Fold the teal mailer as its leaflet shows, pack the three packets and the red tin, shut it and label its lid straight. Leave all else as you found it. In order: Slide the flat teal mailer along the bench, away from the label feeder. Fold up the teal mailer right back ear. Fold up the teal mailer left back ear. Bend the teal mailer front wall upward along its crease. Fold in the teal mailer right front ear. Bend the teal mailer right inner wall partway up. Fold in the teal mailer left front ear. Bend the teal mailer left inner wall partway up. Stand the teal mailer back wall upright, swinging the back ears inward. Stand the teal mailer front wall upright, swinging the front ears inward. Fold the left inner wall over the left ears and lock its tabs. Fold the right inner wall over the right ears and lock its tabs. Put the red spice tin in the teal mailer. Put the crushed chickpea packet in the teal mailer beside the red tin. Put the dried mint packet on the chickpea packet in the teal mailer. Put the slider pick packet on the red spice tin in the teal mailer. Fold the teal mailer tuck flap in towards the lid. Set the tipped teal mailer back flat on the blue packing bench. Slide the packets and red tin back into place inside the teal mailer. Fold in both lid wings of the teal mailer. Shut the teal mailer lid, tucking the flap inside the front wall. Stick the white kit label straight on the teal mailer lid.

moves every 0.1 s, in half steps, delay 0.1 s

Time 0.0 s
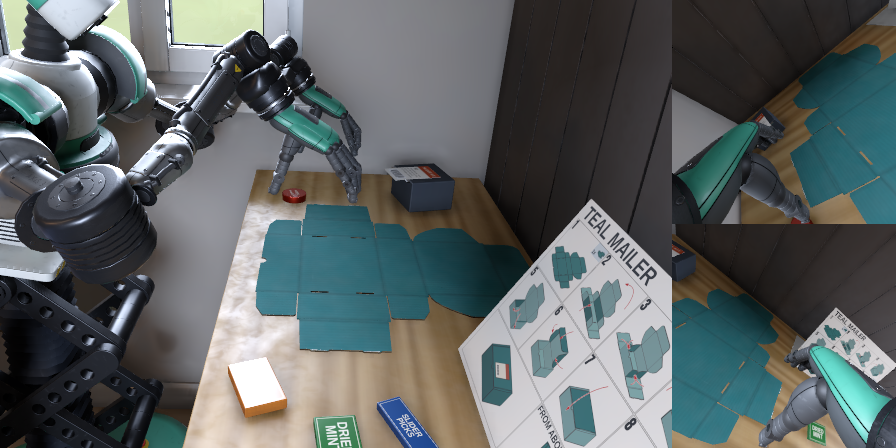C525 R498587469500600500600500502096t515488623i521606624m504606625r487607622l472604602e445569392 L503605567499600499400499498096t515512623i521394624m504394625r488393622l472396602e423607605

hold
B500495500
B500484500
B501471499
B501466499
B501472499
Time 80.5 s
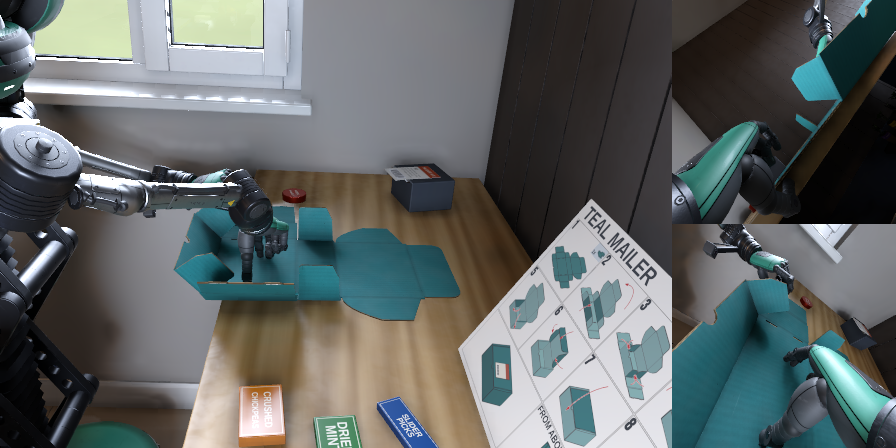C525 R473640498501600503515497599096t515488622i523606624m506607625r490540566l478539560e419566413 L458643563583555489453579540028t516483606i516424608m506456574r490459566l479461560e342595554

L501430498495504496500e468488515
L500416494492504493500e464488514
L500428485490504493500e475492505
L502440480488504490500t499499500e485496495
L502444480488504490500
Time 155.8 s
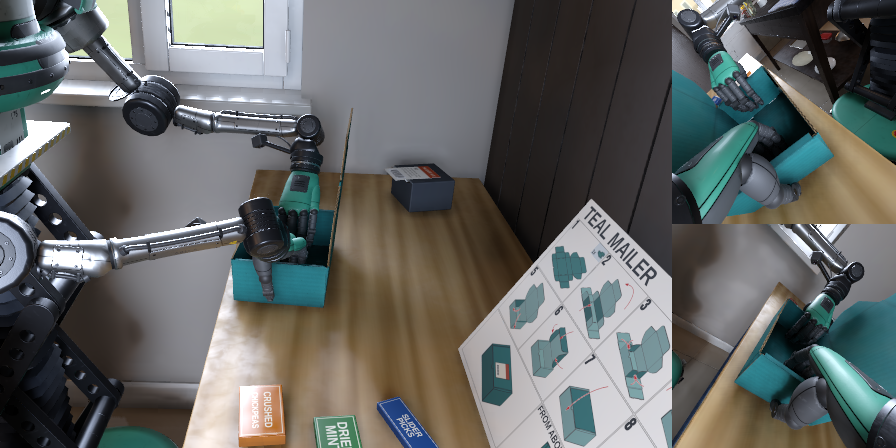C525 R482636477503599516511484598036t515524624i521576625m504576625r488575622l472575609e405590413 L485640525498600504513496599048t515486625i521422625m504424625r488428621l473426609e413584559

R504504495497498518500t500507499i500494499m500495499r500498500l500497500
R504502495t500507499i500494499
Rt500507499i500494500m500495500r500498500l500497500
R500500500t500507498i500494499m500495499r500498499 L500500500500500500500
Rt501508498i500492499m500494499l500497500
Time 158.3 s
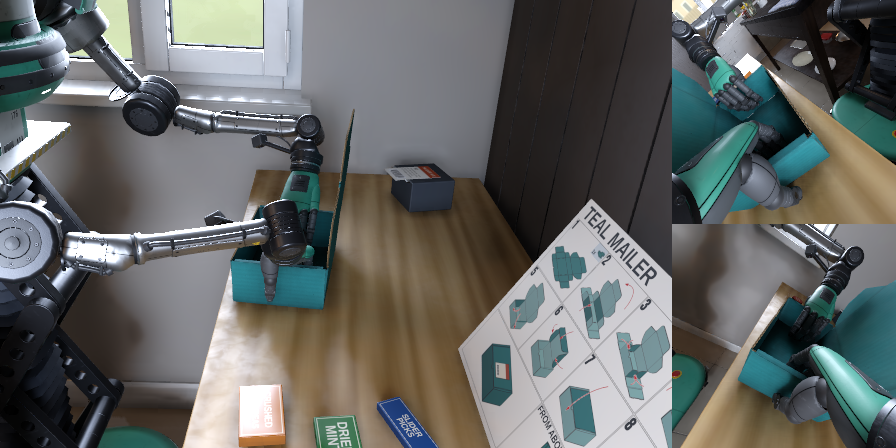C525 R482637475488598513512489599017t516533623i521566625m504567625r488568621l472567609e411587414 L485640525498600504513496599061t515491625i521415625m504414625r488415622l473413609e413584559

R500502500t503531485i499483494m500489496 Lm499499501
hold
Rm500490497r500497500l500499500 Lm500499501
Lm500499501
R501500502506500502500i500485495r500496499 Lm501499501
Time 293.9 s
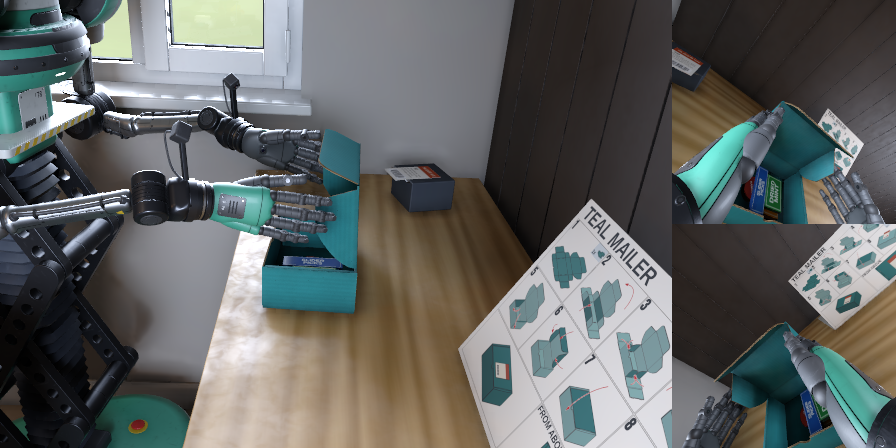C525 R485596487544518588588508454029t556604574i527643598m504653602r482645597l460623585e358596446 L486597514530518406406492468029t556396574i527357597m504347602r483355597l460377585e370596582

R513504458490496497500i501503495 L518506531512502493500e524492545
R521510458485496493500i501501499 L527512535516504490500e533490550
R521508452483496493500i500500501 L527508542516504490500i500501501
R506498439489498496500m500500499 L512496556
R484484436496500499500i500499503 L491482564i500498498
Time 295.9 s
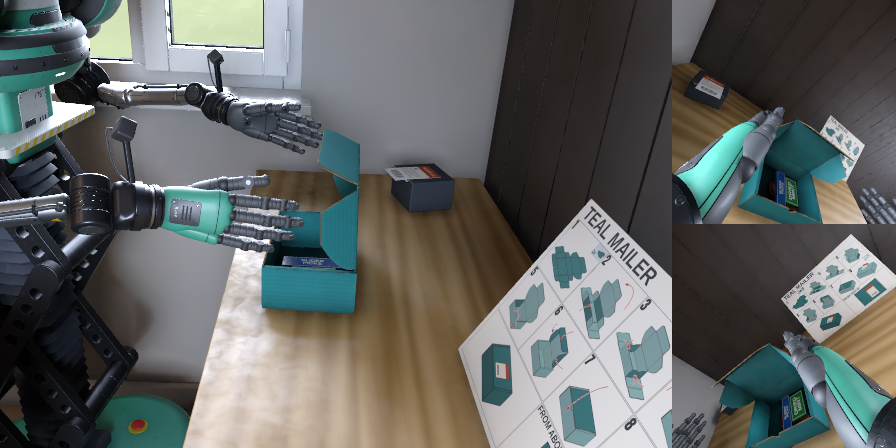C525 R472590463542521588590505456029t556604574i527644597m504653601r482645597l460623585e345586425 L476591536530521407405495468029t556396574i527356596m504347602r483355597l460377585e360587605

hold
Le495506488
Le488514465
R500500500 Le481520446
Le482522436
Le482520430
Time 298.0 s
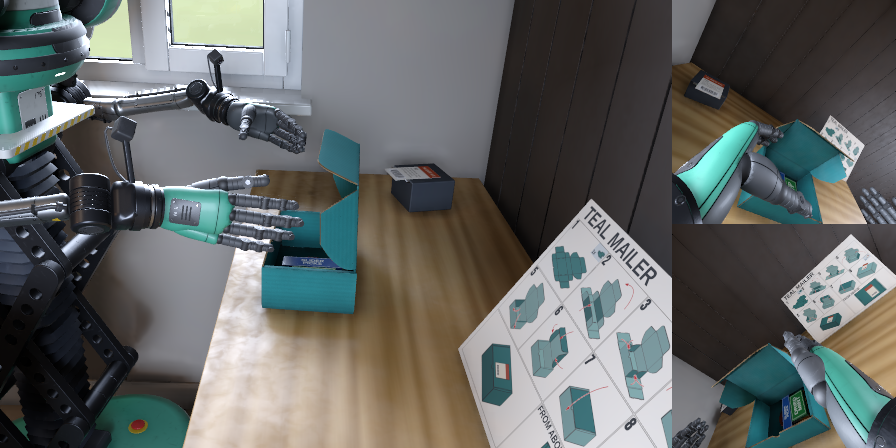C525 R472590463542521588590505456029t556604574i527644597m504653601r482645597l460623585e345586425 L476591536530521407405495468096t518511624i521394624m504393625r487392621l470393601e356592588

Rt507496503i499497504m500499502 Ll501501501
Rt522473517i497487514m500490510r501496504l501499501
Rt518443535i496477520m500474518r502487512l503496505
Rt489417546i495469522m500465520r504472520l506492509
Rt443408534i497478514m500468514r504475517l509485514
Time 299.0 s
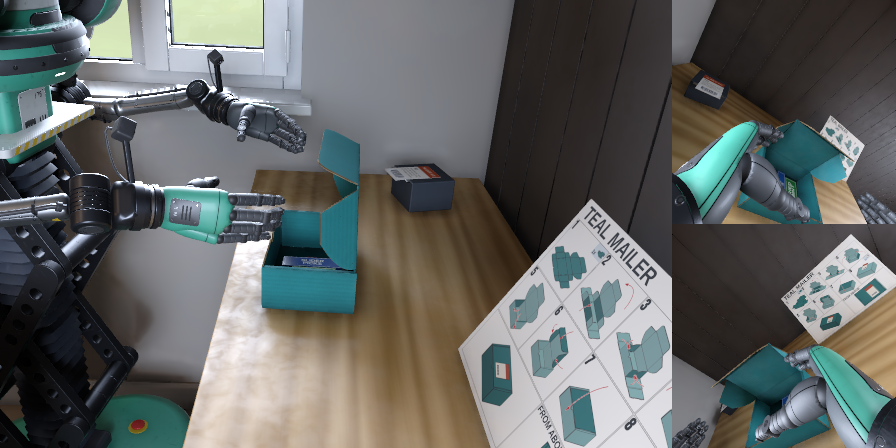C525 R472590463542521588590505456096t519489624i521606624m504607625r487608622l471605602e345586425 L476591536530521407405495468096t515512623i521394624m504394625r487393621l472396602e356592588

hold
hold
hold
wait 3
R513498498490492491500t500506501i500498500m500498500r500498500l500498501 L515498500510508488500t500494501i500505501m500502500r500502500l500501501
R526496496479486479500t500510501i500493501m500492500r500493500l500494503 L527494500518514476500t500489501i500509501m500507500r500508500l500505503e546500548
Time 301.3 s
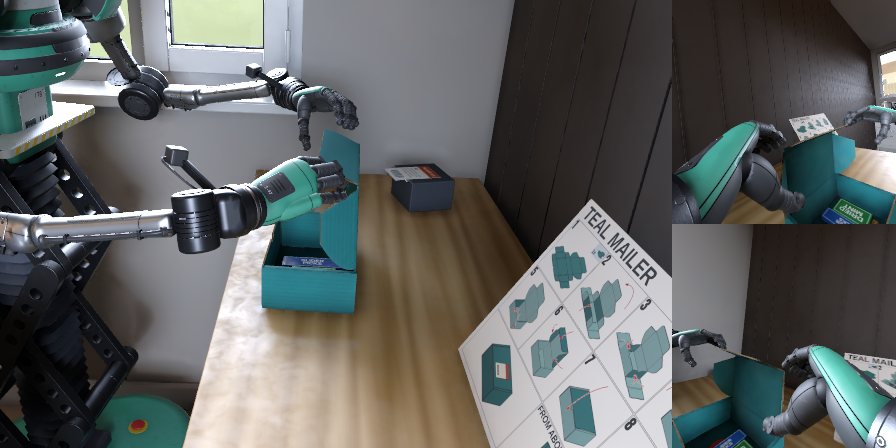C525 R496587459527558577573435523076t515501625i521592625m504592625r487593622l473591609e384585426 L502587537518558421430564532076t515499624i521408625m504408625r487407621l472406607e396588602

R531492495474482475500 L532494499521518473500
R529494494474482475500 L532494499521516473500
R529494494474482475500 L532494499523516472500
R530494497477482474500 L531492501523518472500
R531494501476484476500 L532494497521518473500
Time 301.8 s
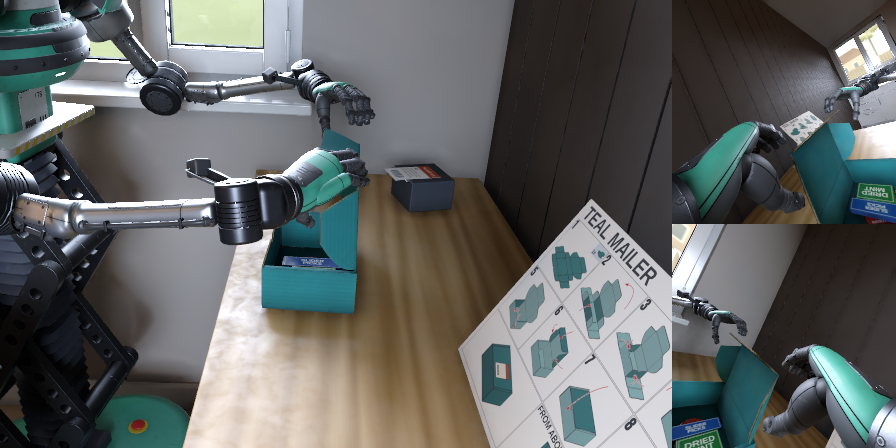C525 R504585458529568567551429549076t515501625i521592625m504592625r487593622l473591609e397579426 L510586537522568430455571555076t515499624i521408625m504408625r487407621l472406607e409584599

R534500519477486478500 L530500476518514476500
R535506536482488482500 L526506458517510480500
R522506530490492491500 L514506467510506488500
R507500512 L506500487
R499498502
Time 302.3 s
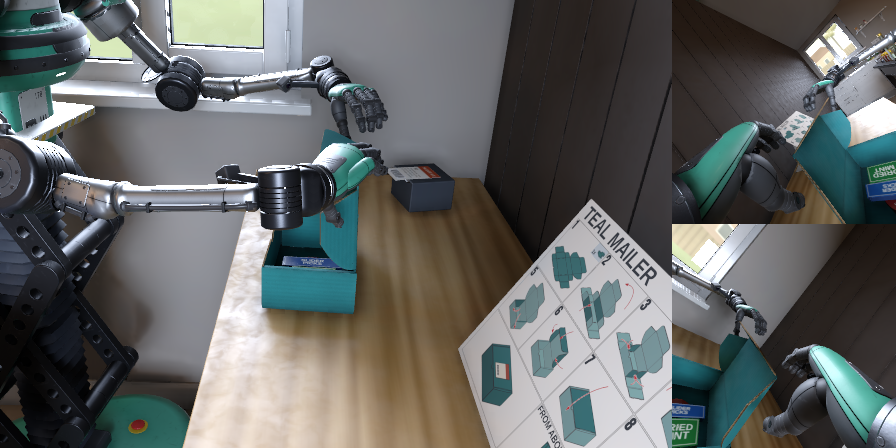C525 R512586463533573560535431564076t515501625i521592625m504592625r487593622l473591609e408573430 L516587531526573437473568568076t515499624i521408625m504408625r487407621l472406607e419580594

hold
L498500499
hold
L500500500
hold
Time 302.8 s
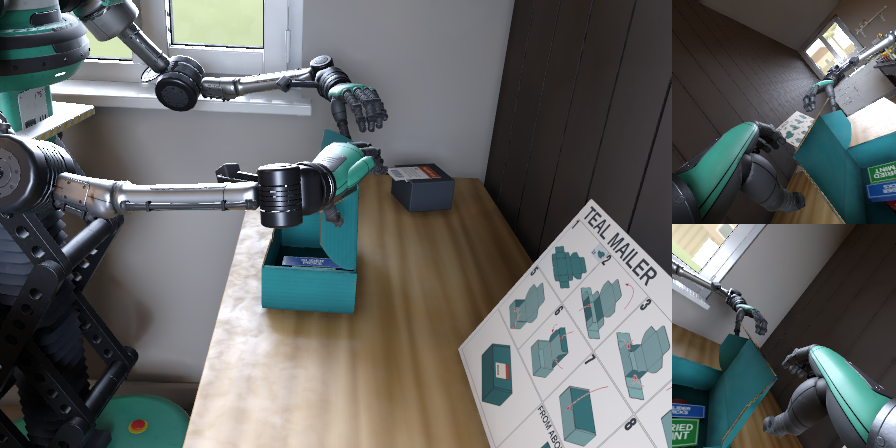C525 R512586463533573560535431564076t515501625i521592625m504592625r487593622l473591609e408572430 L516587531527573437473569567076t515499624i521408625m504408625r487407621l472406607e419580594

R501500498 L502500501
hold
R502498501
hold
hold
R497504516 L495504490
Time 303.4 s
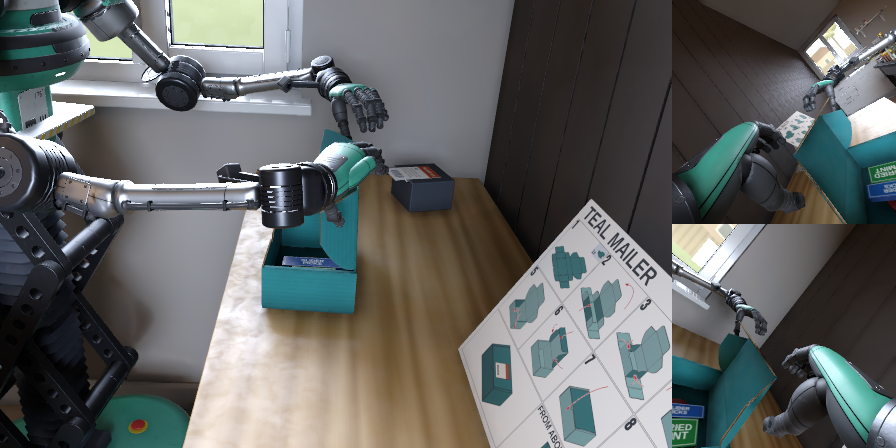C525 R512586463533573560535431564076t515501625i521592625m504592625r487593622l473591609e409572430 L517587531527573437473569567076t515499624i521408625m504408625r487407621l472406607e420580594

R495508530 L491508481
R488508534501500498500 L480508475
R479504527 L471504479
R475504526 L467504477501500498500
R477504526499500498500 L468504475
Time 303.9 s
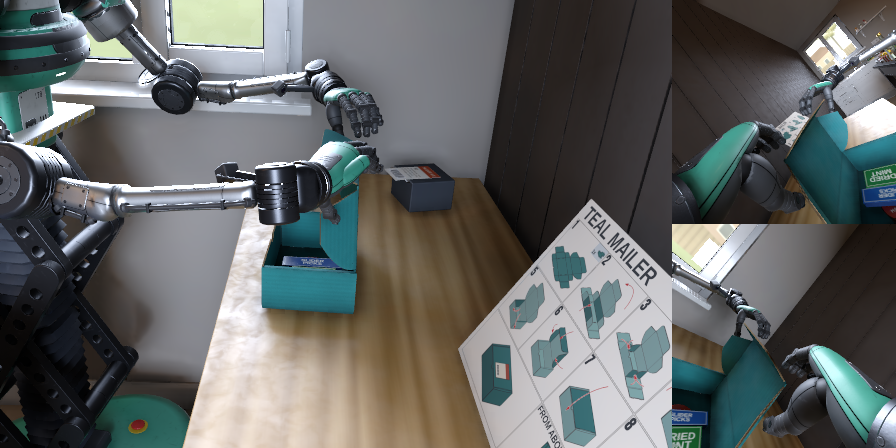C525 R510587468534572560535431563076t515501625i521592625m504592625r487593622l473591609e406576432 L514588527527573437472569567076t515499624i521408625m504408625r487407621l472406607e417582594

R480506530499500496500 L471508470499500496500
R484508533 L476510468499500496500
R488512534501500496500 L481514465499500496500
R488516532500500494500t501501500 L483516466500500494500t502499500
R481522521500500485500 L478522477498500487500
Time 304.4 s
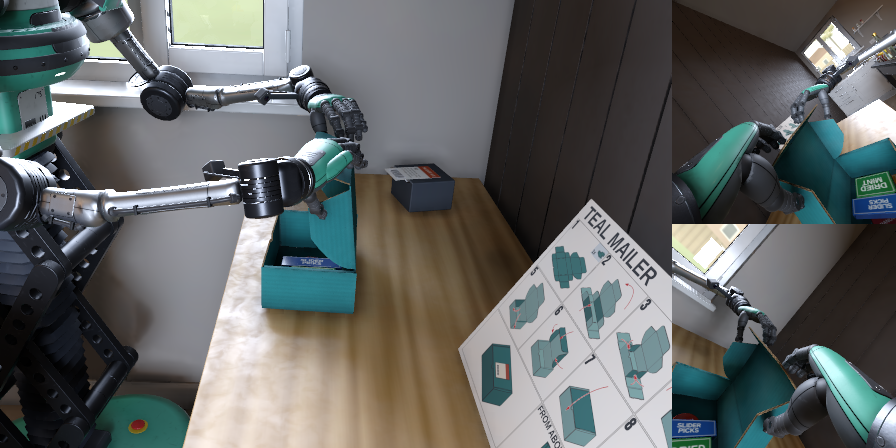C525 R505589475535572560533431564076t514501624i521592625m504592625r487593622l473591609e400581433 L507590520529572437474569567077t514499624i521408625m504408625r487407621l472406607e412586593

R472526510500498479500 L471526491498500480500
R463530503499500477500 L465528500497500476500
R463528503499500477500 L466526502499500475500t502498500
R478520504499500483500 L477518501499500483500t503498500i500501500
R493510502t502501500
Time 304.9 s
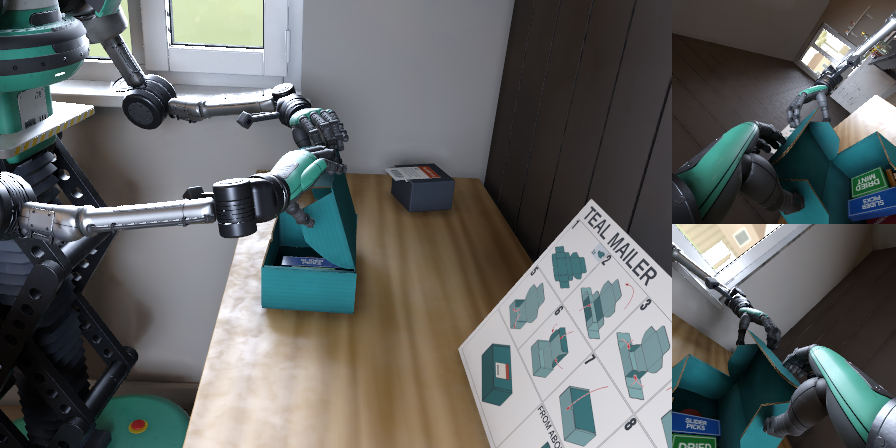C525 R498595479548565559521426564077t514501624i521594625m504593625r487593622l473591609e391587436 L499596517541565436487573567077t514499624i521407625m504408625r487407621l472406607e402591591

Rt502502500 Lt503498501
Ri501498500
Li501502501
Ri501497501
R499504502 L500504500
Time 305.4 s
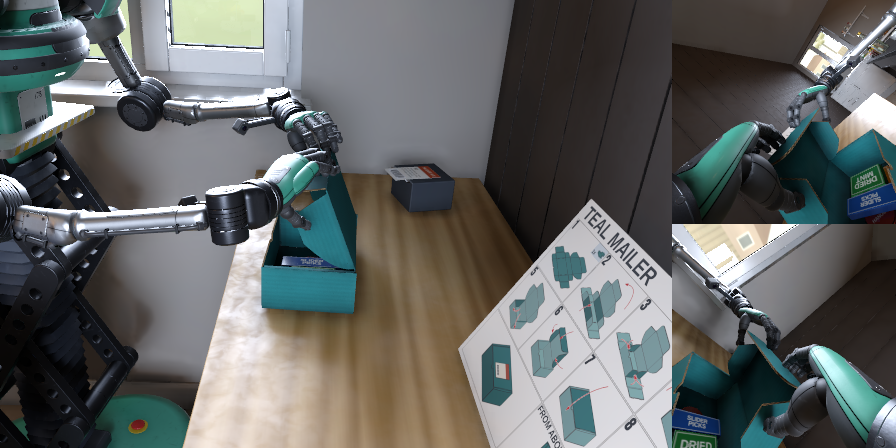C525 R497596479550563559518425564077t515501624i521593625m504593625r487593622l473591609e389588437 L498597517543564436489574567077t515499625i521407625m504408625r487407621l472406607e400592590

R485516500499498489500e484506497 L485516500499500489500i500502500
R471528499498498479500t502502501m501499501 L470528501498500479500t501499500i499500500r500502500l500501501
R464536502497498474500 L464536502498500472500t500494500i499502500m500502500r500505500l500504502
R468538503497500474500i500497500 L468538503498500472500t500493500m500503500r500505500
R474540503497500474500 L475540501498500472500i500503500m500504500
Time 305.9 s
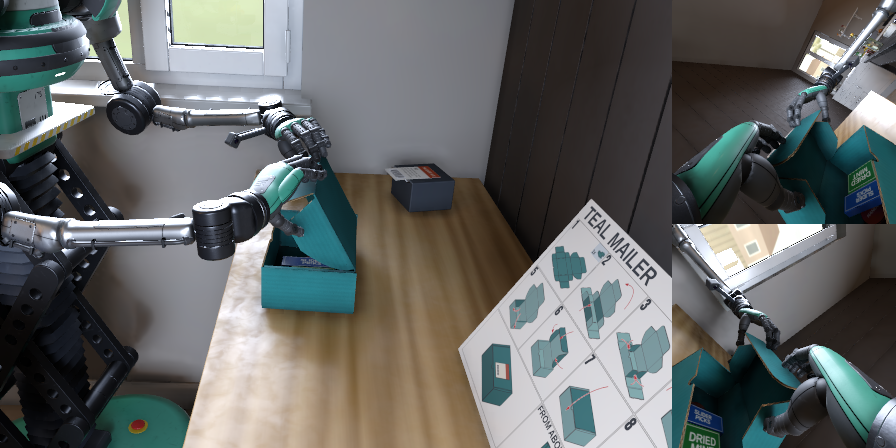C525 R493599479556558559510424565077t515501624i522593626m504594625r487593622l473591609e384591438 L495600517549559436496575566077t515499625i521407626m504407625r487408621l472407608e393594588

R477542501495500475500t501503500i499499500m500499500r500496500l500499500 L477540501501498475500i500504500r500502500l500502500
R468536501484498483500t501507500i499497500m499497499 L470534503514500481500
R463526497472498489500t500507500 L464524508525500487500m500505500r500502500
R470520495467498492500t500506500i500497500m500496500r500497500 L470520510533500489500r500503500l500499499
R481518494466498494500t500506500i501496500m500496500r500496500l499501499 L481518509535502490500t501498500
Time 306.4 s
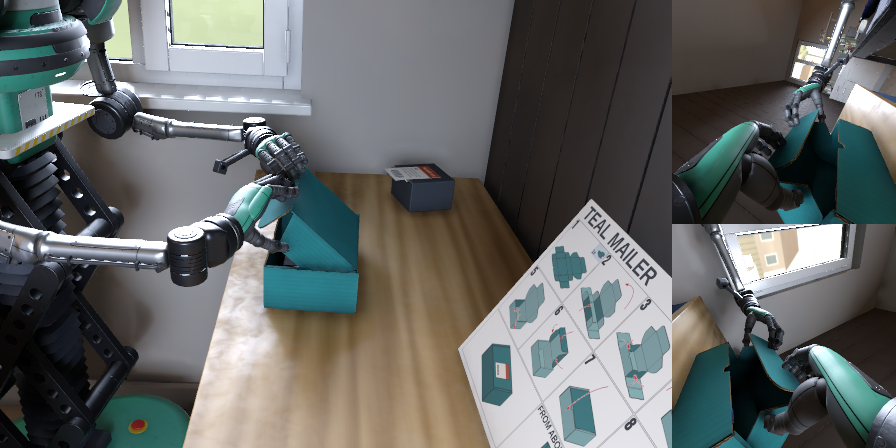C525 R485608479566551554494431572071t515505625i521591625m504593625r487589622l474587610e375594440 L486609518561551440513568572070t514494624i521410625m504409625r487413621l473415610e383596587

R487518494466498494500t500504500i501496500l499501499 L490518505534502492500t501499500r500502500l499499499
R494520494466498494500i500498500r500497500l499501499 L494520505531502493500t500499500l499498499e506488535
R497514495478498495500t500497500i500502500m500500501r500507500l499509497 L499514504520500496500t500503500i500498500m500499500r500492500l499494498e505492525
Rt500492500i500505500m500502501l499509497 Lt500506500i500497500m500497501l499488496
Lt500505500
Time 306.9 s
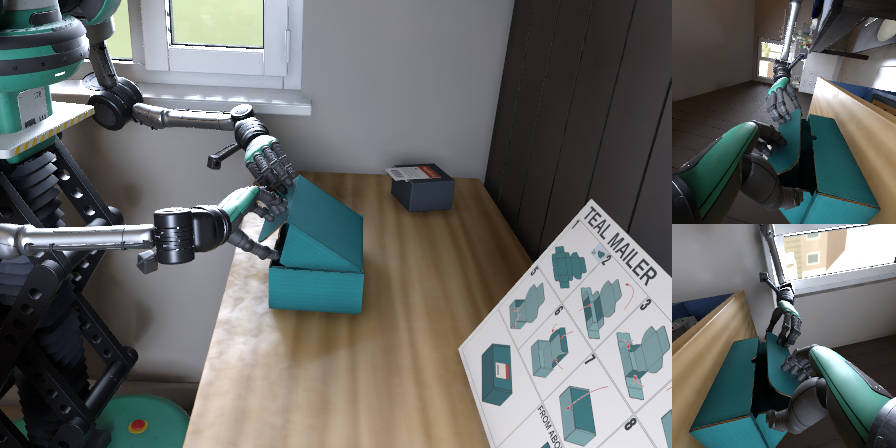C525 R481612477569560540489454588064t515509625i521588625m504591625r487586622l473585610e371592434 L483614520565561454519546587068t515494625i521411626m504410625r487414621l473417611e382593595

Rm501501500l499505498 L500500500
Rm501501500 Lm500499500
hold
hold
R502476499t500501500i500498500m500499500r500499500l499499500 L502480501t500499500i500501500m500501500r500502500l499499500
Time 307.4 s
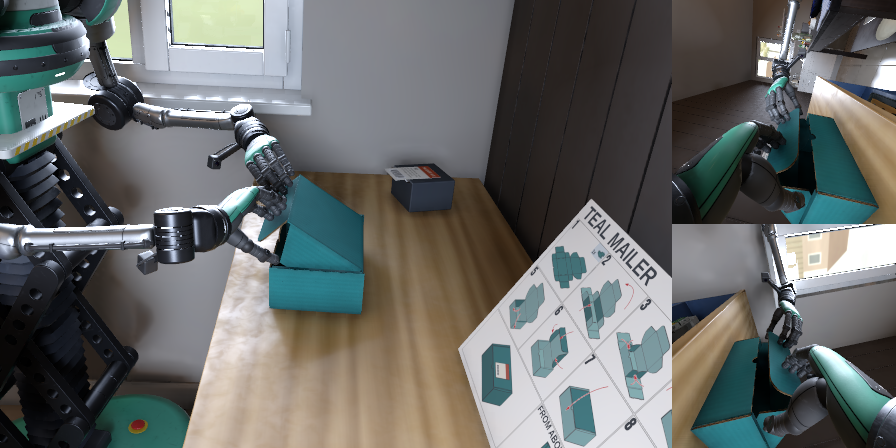C525 R481612477569560540489454588075t515502625i521592625m504593626r487593622l473590609e371592434 L483614521565561454519545587076t515498625i521408626m504406626r487407621l473409609e382593595

R506450495t500504500i500495500m500495500r500495500l499497500 L503460503i501500500m500500499r500503500
R512432487 L506448506t500493500i500503500m500502499
R520426481499502502500t500504500i500495500m500495500r500495500 L512446508t500486500i500507500m500503499
R532426476500508506500t500504500i500496500m500495500r500496500 L523442513t501482499i499510500m500505500
R539430476502516513500t500504500 L534444519t500503500i500501500m500503501
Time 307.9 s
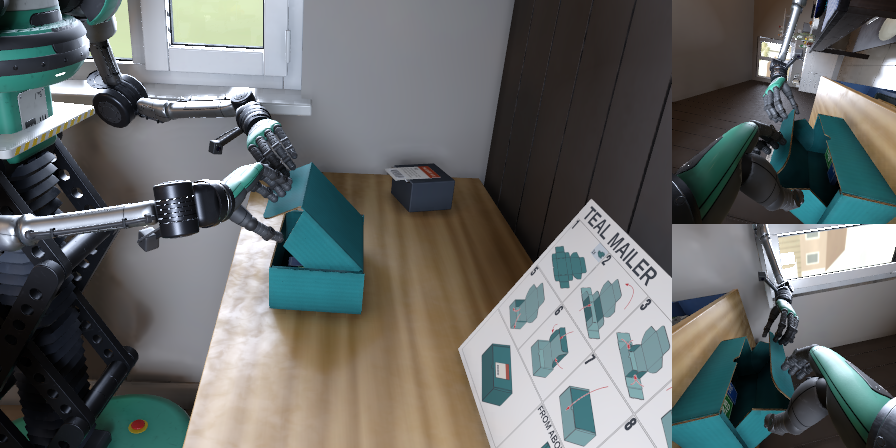C525 R484600474569561540489454588067t515505625i521587625m504588626r487588622l473584611e374590431 L484604522565561454519545587068t515492625i521411626m504408625r487410621l472408608e385592598

R532446485503524518500m500499500 L544450526i500497500m500501501
R523464494502530521500t500507500i500495500m500498500 L553460533
R516476503503532524500t501500500i500499500m500499500 L558474535
R513478506503532524500t500499500i500501500 L562488536i500499500
R511482505503530524500 L566496537
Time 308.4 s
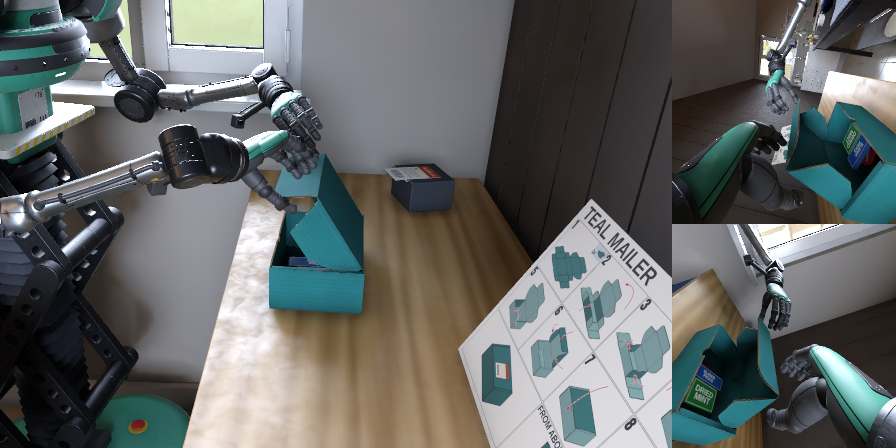C525 R491588471565571526516453587056t515512625i521582625m504584626r487585622l473584611e379587427 L496593529565561454519546587069t515495625i521411626m504411626r487410621l472408608e396589600

R511482505503530524500t500499500 L567500535501500502500
R513482506504532522500 L562510523501496509500
R512482508504532522500 L553520510501492517500
R512482508503530524500 L539526497500488521500
R512484510503530524500 L526528489501488523500
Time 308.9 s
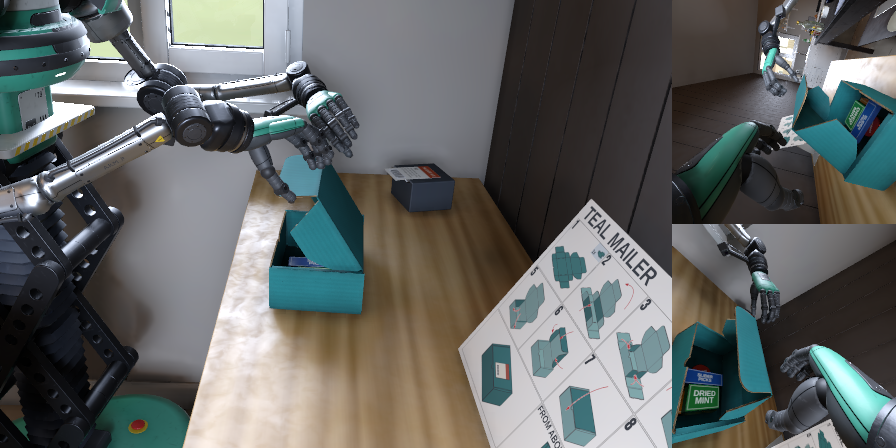C525 R494584472554583512548458577059t515509625i521584625m504584626r487585622l473584611e383586428 L512595536562565456514546587069t515495625i521411626m504411626r487410621l472408608e409585598

R510486514503532524500 L520528483501488523500
R509490517503532524500 L518526482501488523500
R510492522503532524500 L516528482499486523500
R509494526503530524500 L516528482499488523500
R508496530501530523500 L516530482501488523500
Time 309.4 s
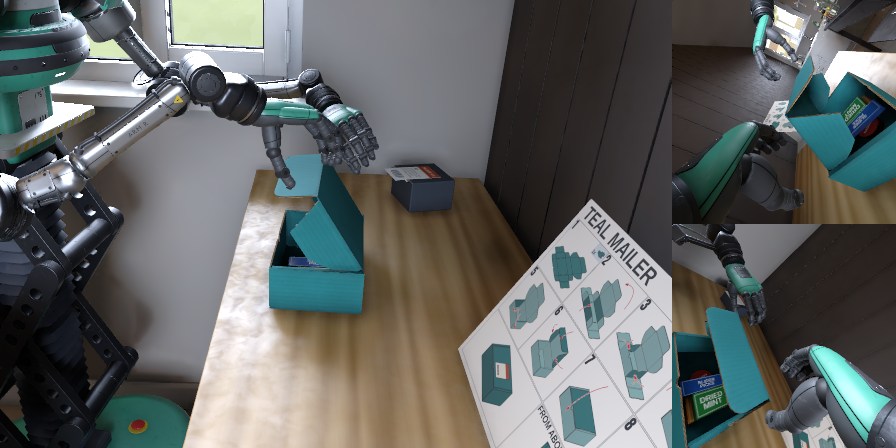C525 R496582475536593502576470558059t515509625i521584625m504584626r487585622l473584611e393586435 L517603532551577462494547588069t515495625i521411626m504411626r487410621l472408608e415583594

R507500533501530523500 L518526482501488523500
R506500535503530524500e544482528 L516528482501488525500
R505502537503532524500e545474518 L516528482499488525500
R506502535501532523500e547468510 L516528482501488523500
R505502537503530524500e548464506 L518528482501488523500
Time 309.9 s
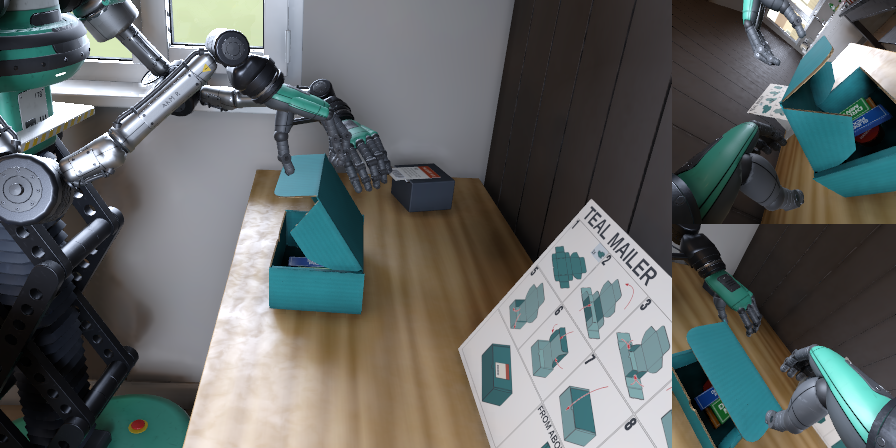C525 R497582483517599497592485537059t515509625i521584625m504584626r487585622l473584611e404582443 L521610528538586466477544587069t515495625i521411626m504411626r487410621l472408608e421581588

R505502537503530524500e551458505 L515532484501488523500
R507502538503530524500e550454507 L515536484499488523500
R506506542503530524500e548452515 L509546484500490521500
R506510548504530522500e544454520 L502558488501492517500
R507522567503524518500e540456525 L492566493501494511500
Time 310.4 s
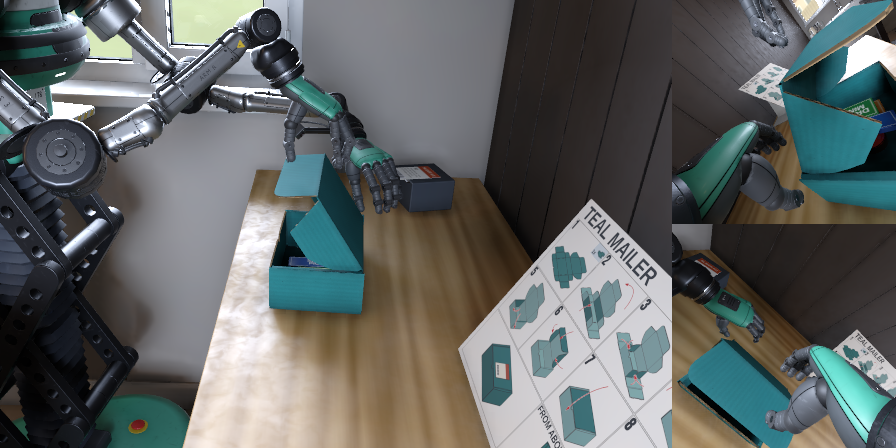C525 R498583494492600498599508507059t515509625i521584625m504584626r487585622l473584611e417571445 L524621523520593470458536583069t515495625i521411626m504411626r487410621l472408608e427577581

R505532579501516511500e533466535 L486564498
R501524557e517482528 L487542500
L496516501
hold
R499500498502500501500
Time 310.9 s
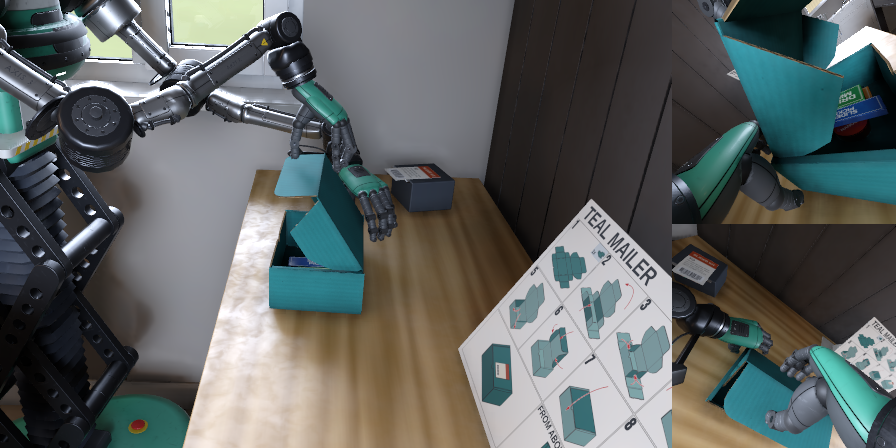C525 R498588508483599500598517495060t515509625i521584625m504584626r487585622l473584611e424564452 L522633522517594470454534582069t515495625i521411626m504411626r487410621l472408608e427578578

hold
hold
hold
hold
hold
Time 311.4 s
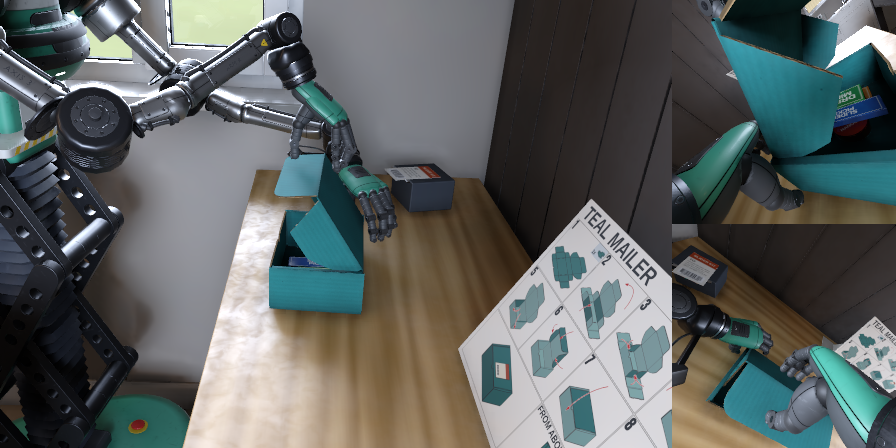C525 R498588507482598501598518495060t515509625i521584625m504584626r487585622l473584611e424564452 L522633522517594471454534582069t515495625i521411626m504411626r487410621l472408608e427578577

R498498499 L498498499
hold
hold
hold
R501508504 L492502498
R502518507 L486502498
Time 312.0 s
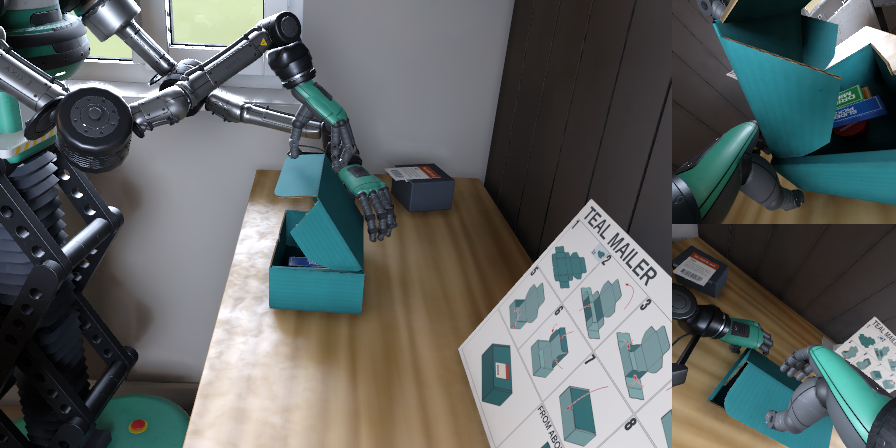C525 R498588508483598501598517495060t515509625i521584625m504584626r487585622l473584611e424564452 L522633522517594471454534582069t515495625i521411626m504411626r487410621l472408608e427578578

R492532506 L486502498
R480540502499500498500 L490500499
R475542501498500485500
R473538500500500473500
R475538501498500464500
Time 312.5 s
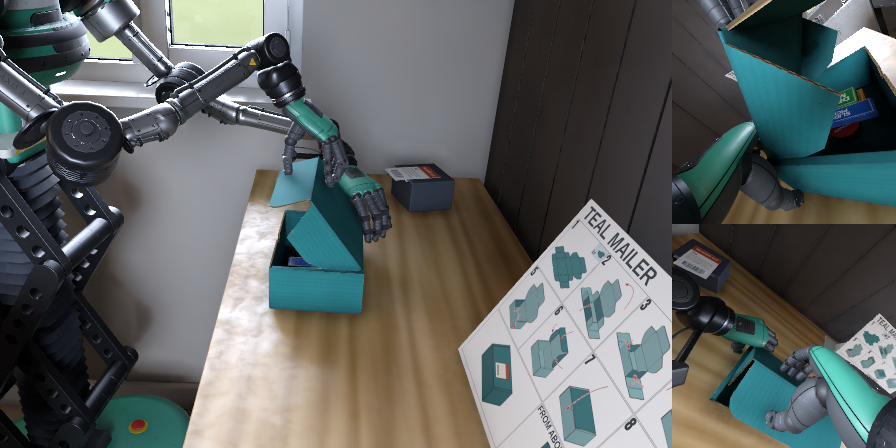C525 R495597509489599501599511495060t515509625i521584625m504584626r487585622l473584611e420569450 L519634522517594470454534582070t515495625i520410625m504411626r487410621l472408608e425580579

R479538500497500461500m499501500
R485538502498500464500 Li501501500
R491536501499500470500
R500534500499500477500t500501500
R506530500500500485500
